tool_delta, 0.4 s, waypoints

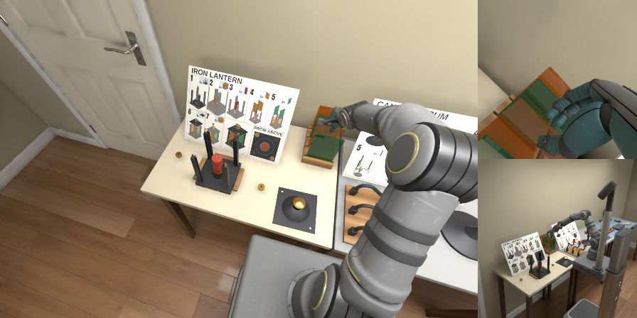R 331 580 531, 3 99 10, 30 -11 95, 21, tips 13 23 105, 20 56 105, 5 57 105. Base. Head 16 56. Camera 748, 0 83 56, 100 0 0

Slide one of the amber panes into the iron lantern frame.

R500498516t500500500i500501500m500500500 B500500500 E500500
